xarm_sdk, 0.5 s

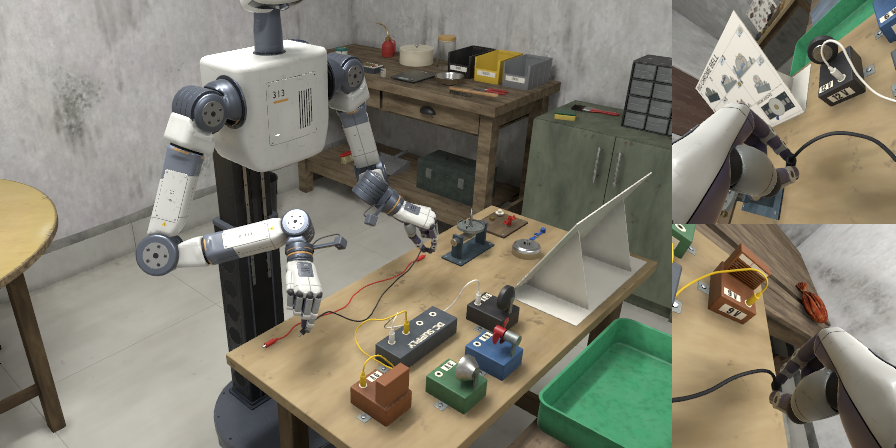R 418 -234 100, 12 -30 -95, 87 -43 24, 1, tips 14 35 124, 17 57 126, 6 45 63, -10 41 56, -22 41 51. L 417 191 121, 12 31 -94, -87 -42 -25, 0, tips 15 -36 125, 16 -58 126, 6 -45 64, -10 -42 56, -22 -41 51. Base. Camera 1298 -981 937, -64 62 -46, 70 72 -2
right.set_servo_cartesian([417.7, -234.2, 99.7, 165.7, 11.9, 60.5])
right.set_gripper_position(8)
right.move_thumb(14.2, 35.2, 124.5)
right.move_index(16.7, 57.1, 125.8)
right.move_middle(6.0, 45.0, 62.8)
right.move_ring(-10.1, 41.4, 56.5)
right.move_little(-21.6, 41.2, 51.2)
left.set_servo_cartesian([416.9, 191.2, 121.4, -165.4, 12.5, -61.0])
left.set_gripper_position(4)
left.move_thumb(14.6, -35.7, 125.1)
left.move_index(15.8, -57.6, 125.6)
left.move_middle(6.3, -44.6, 63.6)
left.move_ring(-9.7, -42.0, 56.4)
left.move_little(-21.6, -41.0, 51.3)
base.move(0.0, 0.0, 0.0)

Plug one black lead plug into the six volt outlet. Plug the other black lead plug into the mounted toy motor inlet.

right.set_servo_cartesian([491.6, -219.3, 126.9, 169.1, -14.0, 48.0])
right.set_gripper_position(0)
right.move_thumb(16.1, 46.0, 121.4)
right.move_index(18.0, 46.9, 122.3)
right.move_middle(6.0, 45.0, 62.6)
right.move_ring(-10.1, 43.3, 55.5)
right.move_little(-21.5, 41.8, 51.2)
left.set_servo_cartesian([475.6, 91.9, 136.8, -168.6, -12.0, -48.6])
left.set_gripper_position(0)
left.move_thumb(16.5, -54.0, 118.2)
left.move_index(18.8, -40.7, 119.2)
left.move_middle(6.3, -44.6, 62.6)
left.move_ring(-10.7, -43.0, 55.4)
left.move_little(-21.6, -42.0, 51.3)
base.move(0.0, -0.1, 0.0)
